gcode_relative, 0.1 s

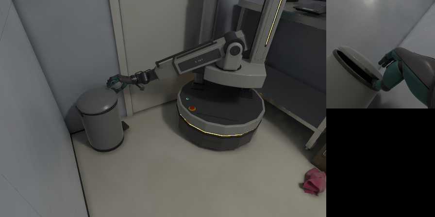R 312 -678 391, 55 -66 -51, 42 -31 85, 48, tips 15 15 122, 21 79 123, 4 79 123, -13 80 119, -28 81 106. Camera 1228 -55 1095, -74 -23 -64, -30 96 0

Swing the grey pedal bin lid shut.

G91 G1 X-0.4 Y0.5 Z-6.8 A0.0 B0.0 C0.0 S47.6
